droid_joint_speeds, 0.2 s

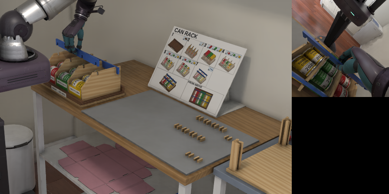R joints 6 61 57 86 -32 86 -134, 424 206 1006, 10 -2 -100, -98 -19 -9, 2, tips 16 40 125, 21 59 125, 4 55 123, -10 40 66, -21 39 60. Torso joints 795. Base. Camera -618 -1531 1662, 59 71 -39, 78 -63 4

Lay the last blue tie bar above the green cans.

[-0.06, 0.14, -0.09, -0.04, -0.07, -0.08, -0.02, 1.00, 0.000, 0.000, 0.000, 0.000, 0.000, 0.000, 0.000, 0.000, 0.000, 0.000, 0.000, 0.000, 0.000, 0.000, 0.000, 0.000, 0.000, 0.000, 0.00]
